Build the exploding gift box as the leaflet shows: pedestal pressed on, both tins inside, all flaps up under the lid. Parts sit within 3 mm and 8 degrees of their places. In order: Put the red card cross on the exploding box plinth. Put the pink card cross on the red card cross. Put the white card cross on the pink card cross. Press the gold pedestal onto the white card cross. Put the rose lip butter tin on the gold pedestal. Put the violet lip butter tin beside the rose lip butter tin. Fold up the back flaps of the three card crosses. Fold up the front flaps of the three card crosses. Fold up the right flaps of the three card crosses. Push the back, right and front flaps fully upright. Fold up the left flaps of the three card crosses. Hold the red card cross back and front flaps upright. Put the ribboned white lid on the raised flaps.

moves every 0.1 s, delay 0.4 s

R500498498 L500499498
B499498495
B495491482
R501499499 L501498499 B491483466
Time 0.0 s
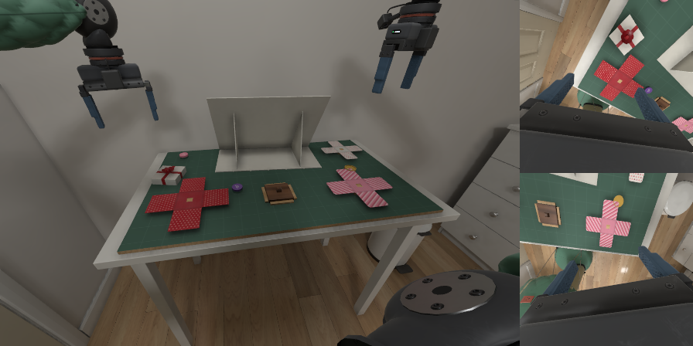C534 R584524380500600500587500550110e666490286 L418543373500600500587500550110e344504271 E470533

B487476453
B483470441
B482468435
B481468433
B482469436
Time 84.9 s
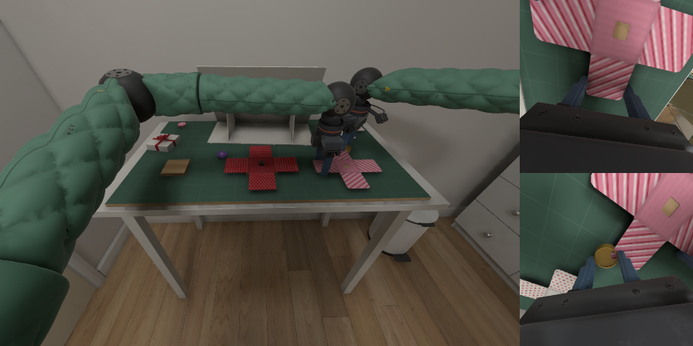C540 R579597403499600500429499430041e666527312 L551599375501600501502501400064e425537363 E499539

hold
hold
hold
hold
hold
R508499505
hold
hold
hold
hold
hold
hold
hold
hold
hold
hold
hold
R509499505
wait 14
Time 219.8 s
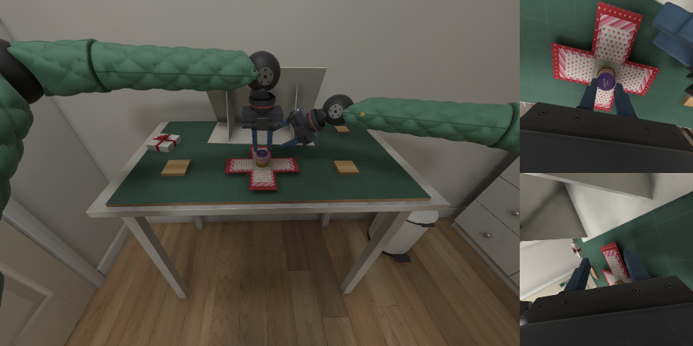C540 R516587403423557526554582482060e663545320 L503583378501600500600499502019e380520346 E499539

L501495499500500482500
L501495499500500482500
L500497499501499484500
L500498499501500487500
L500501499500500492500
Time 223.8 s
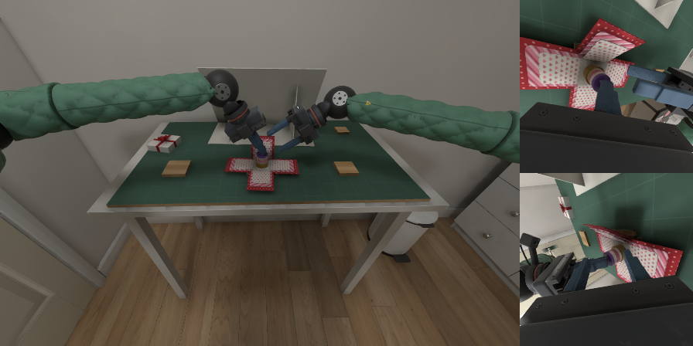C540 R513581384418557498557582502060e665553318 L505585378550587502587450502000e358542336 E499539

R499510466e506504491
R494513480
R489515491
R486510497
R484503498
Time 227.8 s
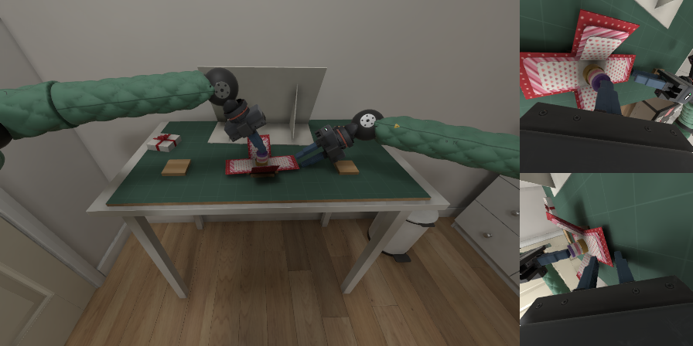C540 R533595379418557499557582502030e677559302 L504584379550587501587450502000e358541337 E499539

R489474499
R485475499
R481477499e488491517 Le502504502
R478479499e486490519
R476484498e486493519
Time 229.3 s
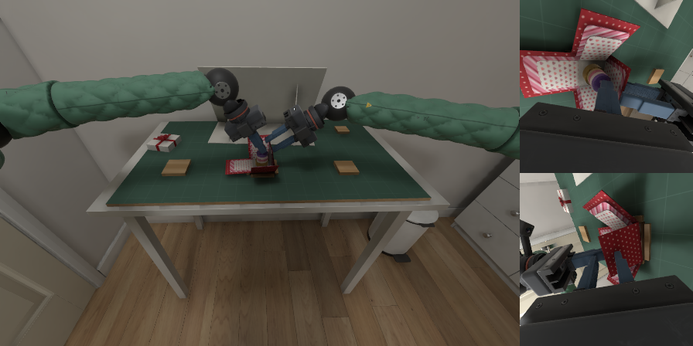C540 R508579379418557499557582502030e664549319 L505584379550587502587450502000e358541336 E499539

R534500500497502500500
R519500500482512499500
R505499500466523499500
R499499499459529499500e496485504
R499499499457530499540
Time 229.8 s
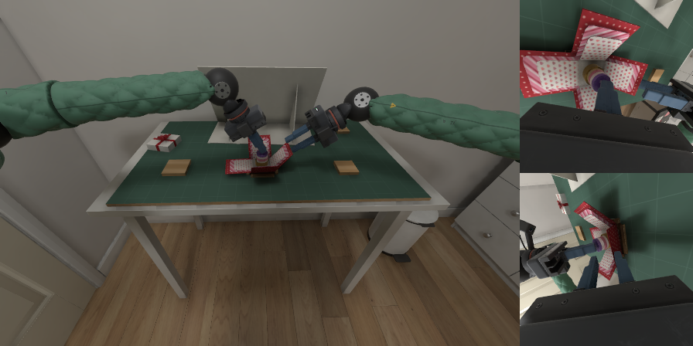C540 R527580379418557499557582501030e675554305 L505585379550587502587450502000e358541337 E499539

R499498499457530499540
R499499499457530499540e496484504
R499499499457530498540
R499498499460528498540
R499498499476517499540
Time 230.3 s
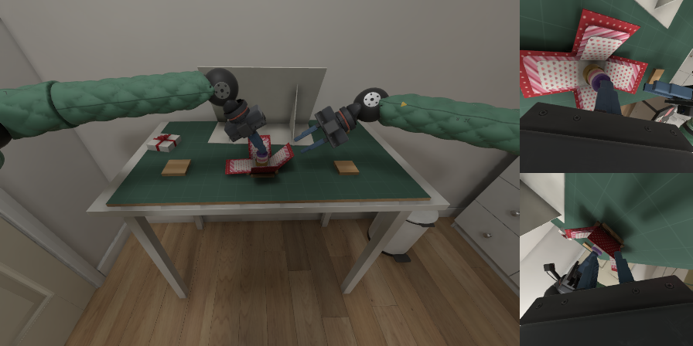C540 R531580379418557499541557429034e676547303 L505584379550587502587450502000e358541337 E499539

R500498499491507500500
hold
hold
hold
hold
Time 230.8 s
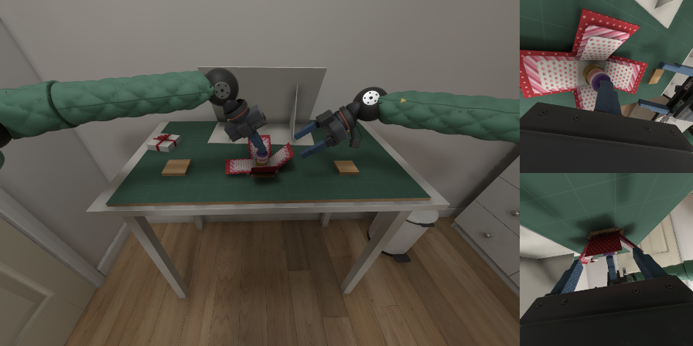C540 R531580379418558498503501400102e675540303 L505584379550587502587450502000e358541337 E499539

R493508499
R486519498500499501500e491507515
R479530498500499503500e488513520
R475535499500500504500e487518522
R474530498500500505500
R474519498500500506500
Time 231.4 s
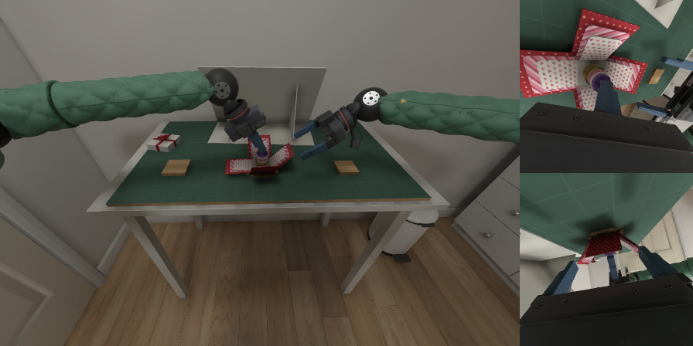C540 R530581379418558499502500400110e675540304 L505584379550587502587450502000e358541337 E499539

R478508499500501507500
R481501499500500507500
R482497498500500509500
R481495499500500511500
R479493498500500511500
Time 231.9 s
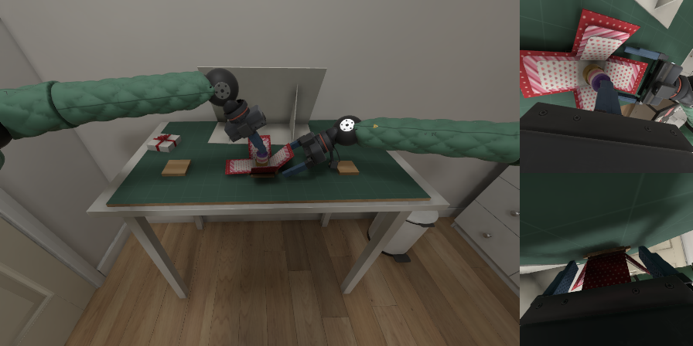C540 R518597379414551497503500400110e670548313 L505585379550587501587450502000e358541337 E499539

R477490498500500512500
R472490498500500512500e487531513
R472489499500500512500
R475489498500500509500
R479493498500500506500
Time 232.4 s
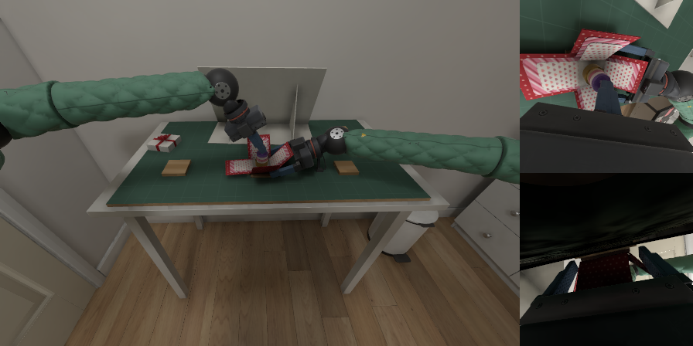C540 R508596379407535497503500400110e667560316 L505585379550587502587450502000e358541337 E499539

R484495499
R489498498
R494498499
hold
hold
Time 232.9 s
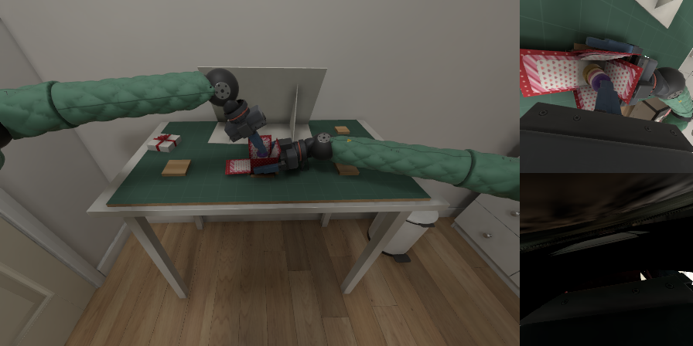C540 R495592378402518497503500400110e661572322 L505585378550587501587450502000e358541337 E499539

R500498499500500500490
R500498499500500500490
R499499499500500500490
R499499499500500500490
R499499499500500500490
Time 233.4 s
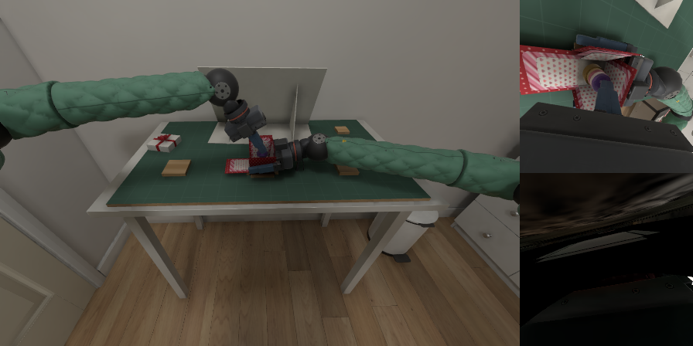C540 R493591378402518497503500400110e659573324 L505585378550587502587450502000e358541337 E499539

R499499499500500500490
hold
hold
R499498499501500500490
R499498499501500500490
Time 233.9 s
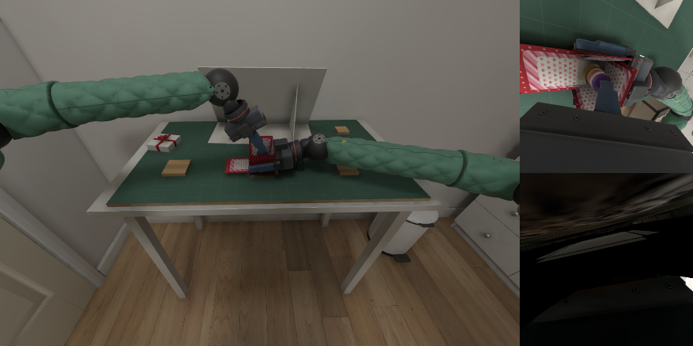C540 R493591378402517497503500400100e659573323 L505585378550587502587450502000e358541337 E499539

R500498499500500500490
R500499499500500500490
R499499499500500500490
hold
hold
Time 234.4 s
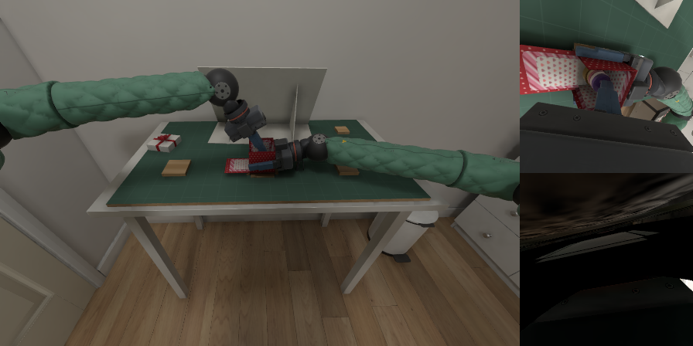C540 R493591378402517497503501400081e659574323 L505585378550587502587450502000e358541337 E499539

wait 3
L497493499500500499530
L493487499500500497500
L482489498501500493500
L471495498501500489500
L460498498500500485500
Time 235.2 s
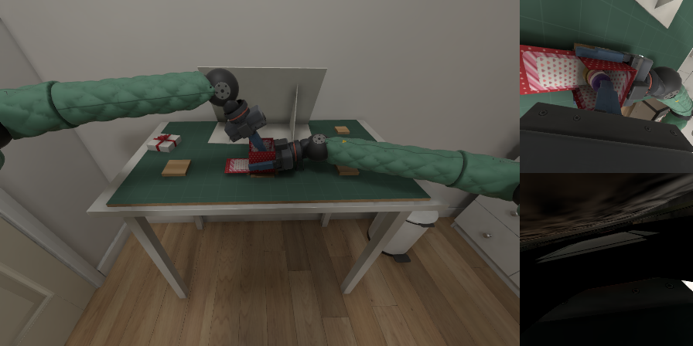C540 R493591378402517497503500400080e659574323 L505584378550587501587450502000e358541337 E499539

L455500498500500483500
L453507498500500483500e458536453
L456514498501500484500e464533454
L464519499501500487500e472530461
L474521499500500490500e483525473
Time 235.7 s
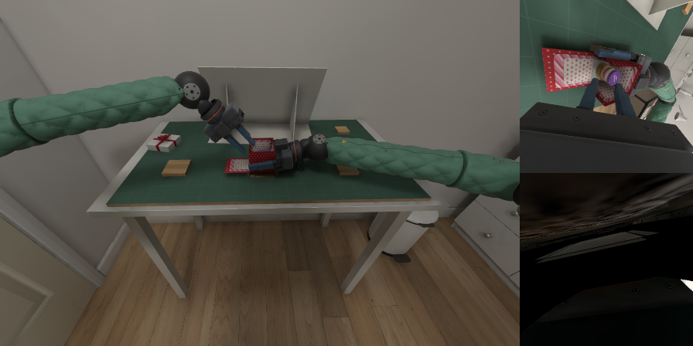C540 R493591378402517497503500400080e659574323 L491581378565576502576435502030e344549325 E499539

L489522499
L502520499500501498500
L510512499
L513504500500500500500
L513499500
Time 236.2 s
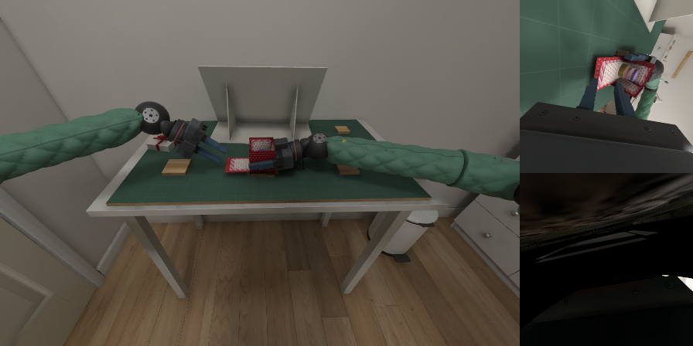C540 R493591378402518497503500400080e660573324 L472590378581558503558419502030e327564302 E499539

L513497499
L511489499
L509480499
L511475499
R499498499500500500510 L515475499e510490515
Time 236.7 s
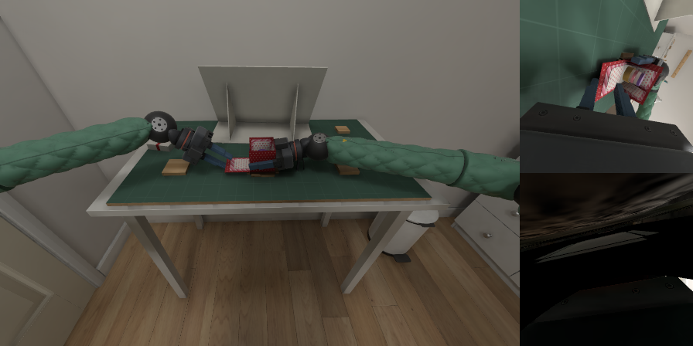C540 R493591378402518497503500400080e660573323 L478594378582557502557418501030e329567305 E499539

R500498499500500500504 L519476499
R500499499 L520479500
L520486500
L519489500
R499498499500500500497 L517493499
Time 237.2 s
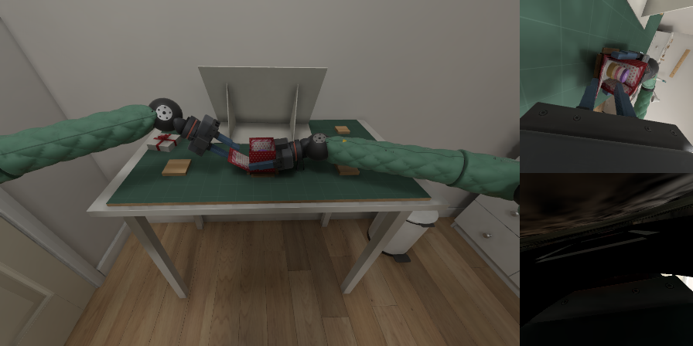C540 R493591378402518497503500400080e660574323 L484585378582557502557418501030e331564309 E499539

R499498499500500500490 L515495499
L512497499
R500499499500500500503 L508498499
L505499499
hold
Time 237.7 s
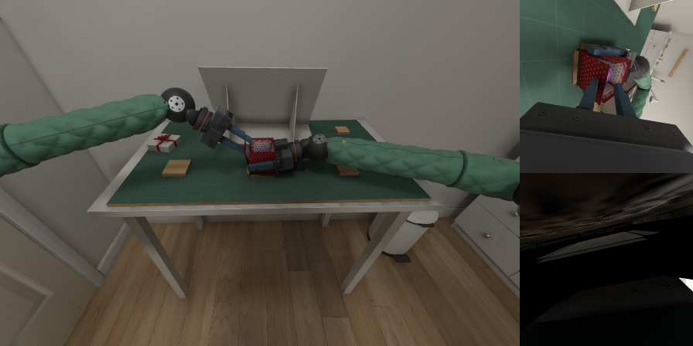C540 R493591378402517497503500400081e659574323 L493579378582558502557418501030e337561317 E499539

R498499499
hold
hold
R500499499500500500490 L500498499
hold
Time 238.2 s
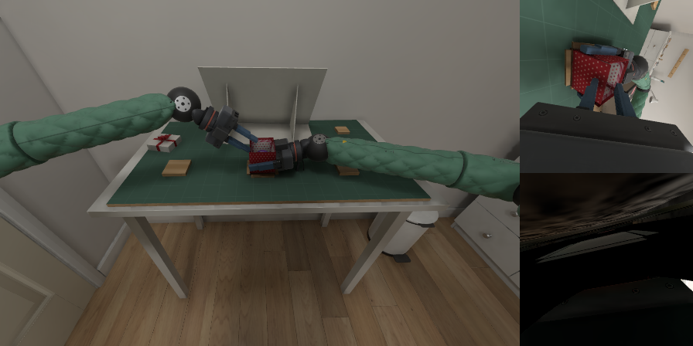C540 R493591378402517497503500400084e659574323 L497579378582558502558418501030e340560320 E499539

hold
hold
hold
hold
hold
R499498499501500500490
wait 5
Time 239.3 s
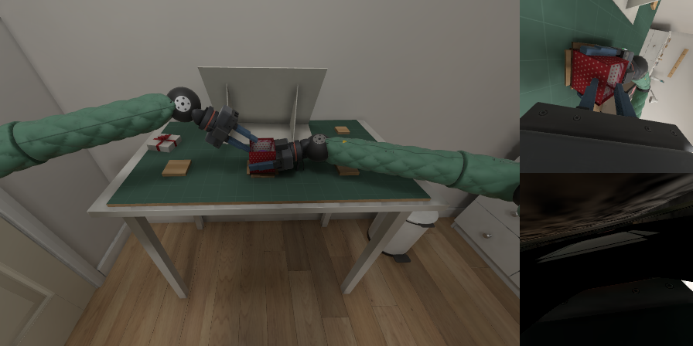C540 R493591378402517497503501400080e660574323 L496579378582557502557418501030e340560320 E499539

L501499499
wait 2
L492499503500501503540e499497500
L481501508501501506540e498494498
L466502513501502510540e496492495
L456504517501503514540e494491494
L450501520502504516531e495486494
L449504520502504517500e498489497
L448503521502504517500e498487497
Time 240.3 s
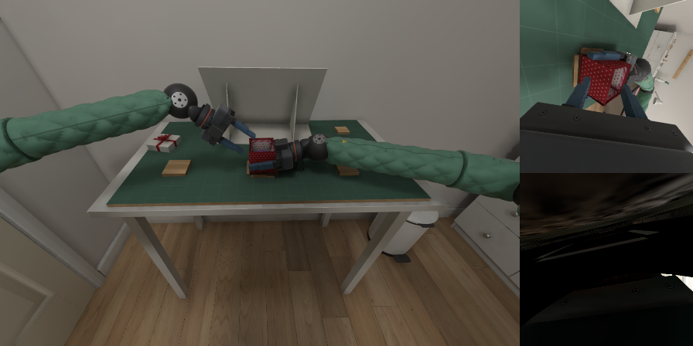C540 R493591378402517497503501400080e659573323 L491579381578562502562422500066e339557319 E499539

R500499499 L447504521501504518500
L448503521501503518500
L448503521502503517500
L447502521502504517500e503488502
L446502522502504518500
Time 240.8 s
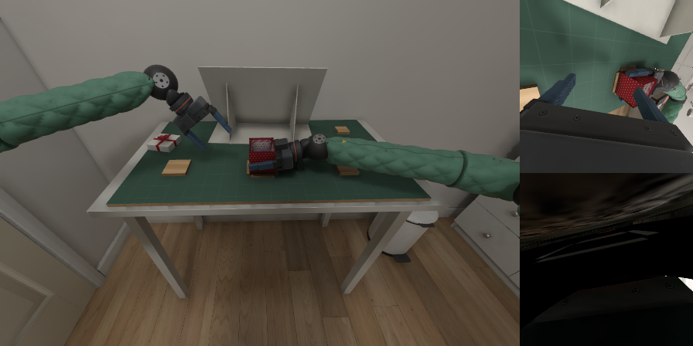C540 R493591378402517497503501400080e660574323 L464582392557582499582443493105e335551314 E499539

L447501522502504518500
R500498499500500500500 L447502522501504518500
L449502521501503517500e506492507
L451501520502503516500e505489505
L463499514502503513500e504493504
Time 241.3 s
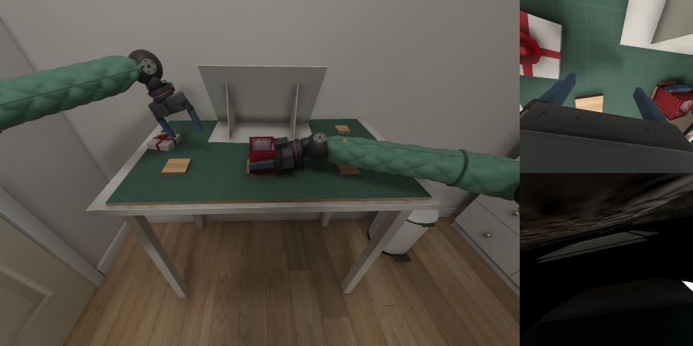C540 R493590378402517497503501400080e660573323 L435583404529596499595471486105e334544312 E499539

R500499499 L475499509501502509500
L488499505501501505500
hold
hold
hold
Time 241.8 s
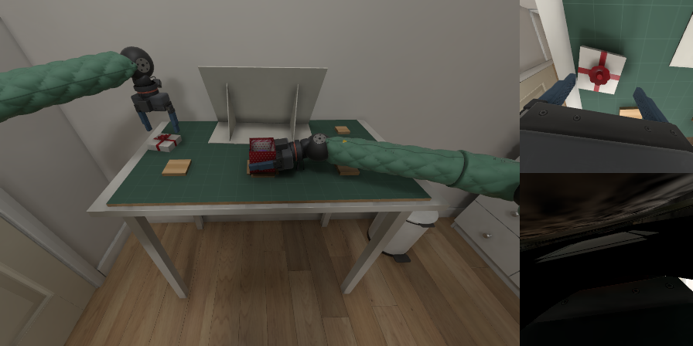C540 R493591378402518497503501400080e660573323 L412585414503600500598497480105e335540312 E499539

hold
L500507499
L501516499
L501522499
L501522499
L500520499
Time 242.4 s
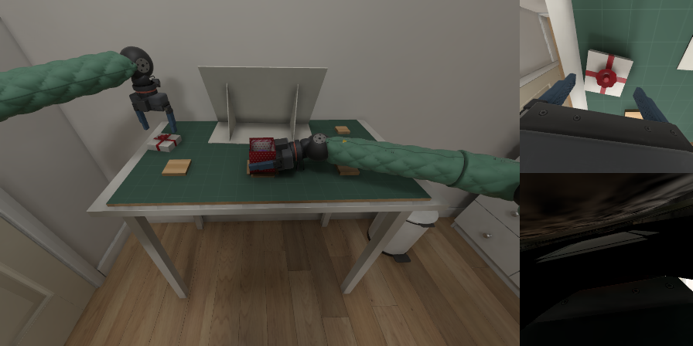C540 R493591378402518497503500400080e660573323 L410585415500600500598500479105e335540313 E499539

L500515499e504506506
L500508499
hold
hold
L501498499500500501478
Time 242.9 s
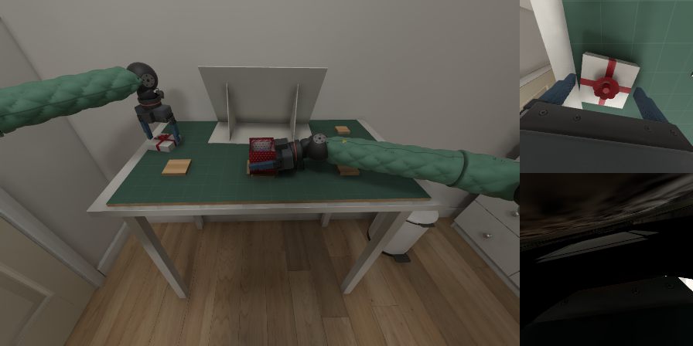C540 R493591378402518497503500400080e660573323 L410596415500600500598500479105e334545313 E499539

L501498499
hold
hold
hold
hold
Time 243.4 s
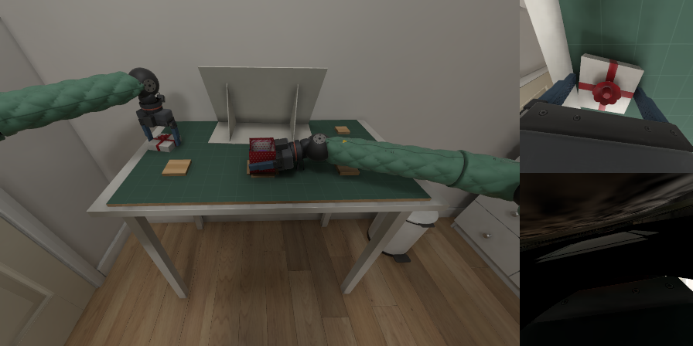C540 R493591378402518497503501400080e660574323 L410599415500600500598500479105e334545313 E499539

L501498499500500500494
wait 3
L500488499
L501478498500499500500
L505470495500497500500
L510468492500494500500e506490506
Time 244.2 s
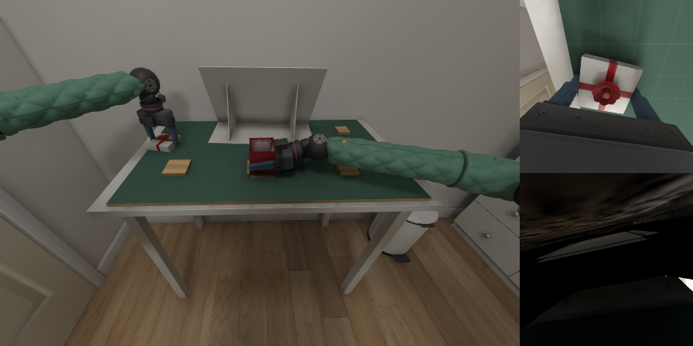C540 R493591378402518497503500400080e660574323 L410599415499600500598501479086e334545313 E499539

L517474486500489500500e505488504
L523483480500485500500
L526486477500483500500
L528486476499482500500
L529487477499481500500
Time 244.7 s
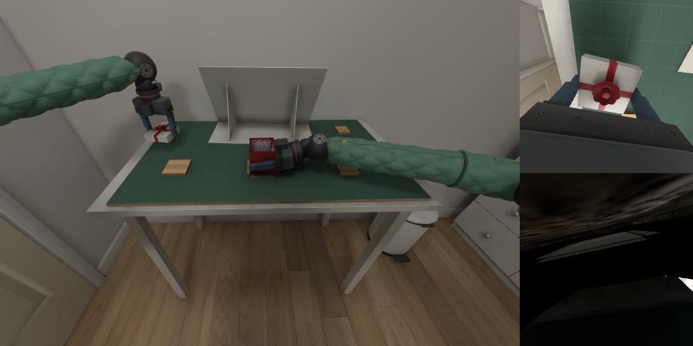C540 R493591378402518497503501400080e660574323 L412587413500600500599500486086e335541313 E499539

L530488479500481500500
L532489481500482499500
L533489482500482499500e513493514
L534490485500481500500e515491516
L536491487500481500500e518490518
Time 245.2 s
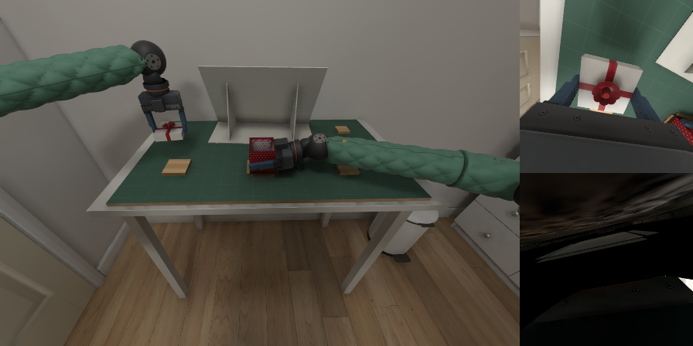C540 R493591378402517497503500400080e660573323 L427580401499600500598501519086e336536313 E499539

L537493488500481500500
L536493489500482500500
L536493490500482499500
L535494491500482499500
L537494490500481500500e524491520
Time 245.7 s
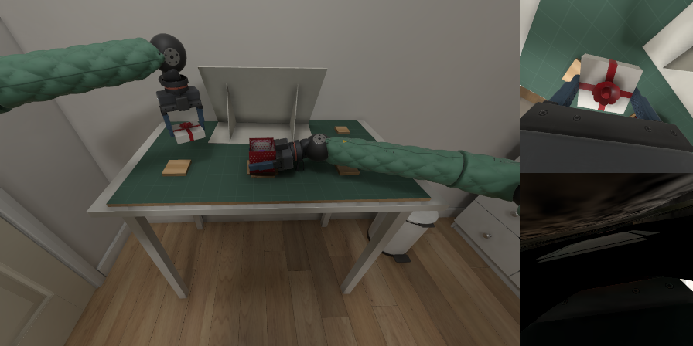C540 R493591378402517497503500400080e660574323 L445576393500600500585500552086e342531319 E499539

L536493490500481500500e525489519
L535493491500481500500e524490518
L535494491500482499500
L535494490500482499500
L534494490500482500500
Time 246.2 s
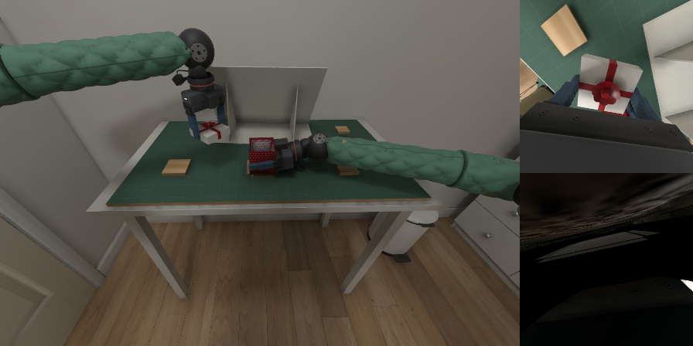C540 R493591378402517497503500400080e660574323 L464573388499600500562501578086e352526328 E499539

L535494490500481500500
L536494490500481500500e530489516
L536494490500482500500e530488515
L536493490500482499500
L529495492500485499500
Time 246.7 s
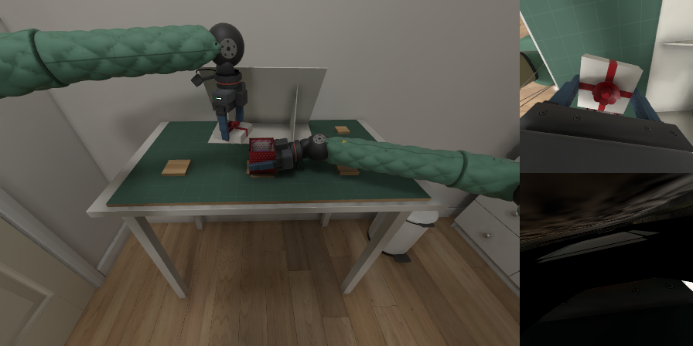C540 R493591378402517497503500400080e659574323 L483570383500600500532500595086e365520336 E499539

L521499494500490500500
L511506496500495500500
L504512497
L500509498501499499500
L499502499
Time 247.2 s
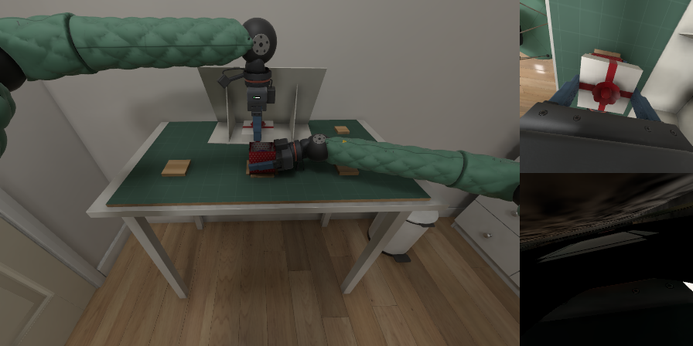C540 R493591378402517497503500400080e659574323 L502569379500600499500501600086e381513344 E499539

hold
hold
hold
hold
L498498499
